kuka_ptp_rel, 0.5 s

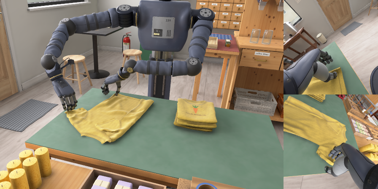R joints 65 68 -85 76 115 -56 -58, 504 -421 44, -16 -5 -99, 58 80 -13, 35, tips 15 22 125, 21 72 125, 4 72 125, -12 72 122, -28 74 109. L joints 53 -7 -92 84 67 -47 -13, 279 -263 20, -10 -8 -99, 19 98 -10, 39, tips 15 -20 125, 21 -74 126, 4 -74 125, -12 -74 121, -27 -76 109. Torso joints 696. Base. Camera 1471 15 583, -90 -8 -43, -11 99 3

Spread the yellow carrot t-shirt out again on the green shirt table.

R: PTP_REL {A1 -0.71, A2 -6.51, A3 1.54, A4 -16.61, A5 12.20, A6 -9.40, A7 -26.43}
R: GRIP(33.2)
R: SET_thumb({thumb_x -0.1, thumb_y 1.1, thumb_z 0.0})
R: SET_index({index_x 0.0, index_y -1.7, index_z 0.1})
R: SET_middle({middle_x 0.0, middle_y -0.5, middle_z 0.6})
R: SET_little({little_x -0.1, little_y -1.2, little_z -0.4})
L: PTP_REL {A1 1.02, A2 -1.28, A3 -0.58, A4 -0.70, A5 -0.37, A6 -2.02, A7 1.03}
L: GRIP(36.2)
L: SET_thumb({thumb_x -0.9, thumb_y -0.9, thumb_z 0.0})
L: SET_index({index_x -0.1, index_y 1.6, index_z 0.0})
L: SET_middle({middle_x 0.0, middle_y 1.1, middle_z 0.0})
L: SET_ring({ring_x 0.0, ring_y 1.0, ring_z 0.0})
L: SET_little({little_x 0.0, little_y 1.1, little_z 0.0})
SET_torso({t1 -0.9})
